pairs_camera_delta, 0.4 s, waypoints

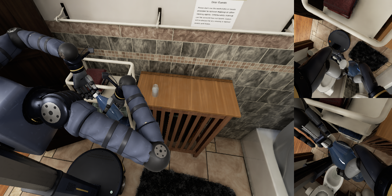R -212 77 734, -56 82 7, -6 -13 99, 29, tips 18 20 121, 19 67 123, 5 62 124, -12 71 121, -28 87 110. L -252 -21 720, 62 77 17, 55 -27 -79, 27, tips 17 -27 123, 21 -69 126, 5 -69 125, -13 -62 122, -28 -64 109. Camera 766, -2 -61 -79

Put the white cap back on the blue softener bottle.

R: position x=+0 y=+0 z=+0 rotation rx=-0.4 ry=+0.4 rz=-0.4 grip=-15 thumb thumb_x=+6 thumb_y=+47 thumb_z=-19 index index_x=+1 index_y=-27 index_z=-8 middle middle_x=+0 middle_y=-7 middle_z=-3 ring ring_x=+0 ring_y=-4 ring_z=-1 little little_x=+3 little_y=+0 little_z=+0 | L: position x=+1 y=+1 z=-4 rotation rx=+26.5 ry=+33.3 rz=+7.4 grip=-15 thumb thumb_x=+0 thumb_y=-16 thumb_z=-5 index index_x=+0 index_y=+16 index_z=-4 middle middle_x=+0 middle_y=+7 middle_z=-2 ring ring_x=+0 ring_y=+0 ring_z=+0 little little_x=+0 little_y=+1 little_z=+0
